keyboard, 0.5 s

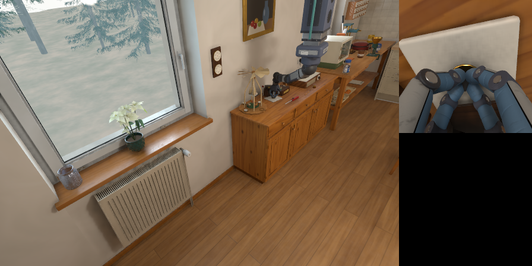R 710 1091 2269, -2 99 11, -89 -7 46, 7, tips 0 -11 147, 10 0 148, 0 13 147, -13 0 147. Base. Camera 1073, -7 55 84, 99 12 0

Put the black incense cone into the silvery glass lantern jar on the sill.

> d1 r6 s1 x3
